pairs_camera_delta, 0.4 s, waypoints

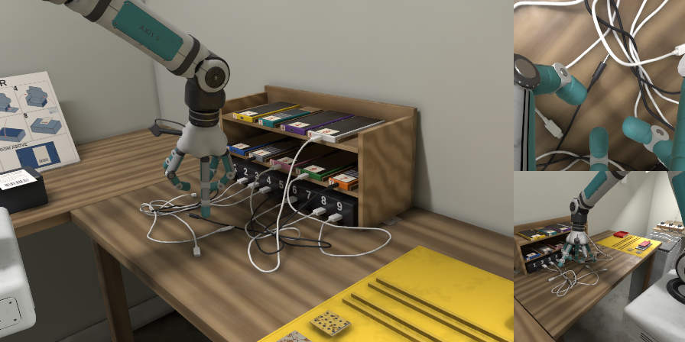R -119 34 1058, -10 88 47, 86 -16 48, 40, tips 0 -30 133, 103 -33 137, 17 24 132, -14 19 136, -94 -31 144. Base. Camera 459, -7 -94 -34

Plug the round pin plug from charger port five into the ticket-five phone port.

position x=+0 y=+0 z=+0 grip=+5 index index_x=-37 index_y=+12 index_z=+16 middle middle_x=+0 middle_y=-1 middle_z=+0 ring ring_x=-4 ring_y=+6 ring_z=+9 little little_x=+24 little_y=+8 little_z=+11 | base forward=+0 left=+0 turn_left=+0.0
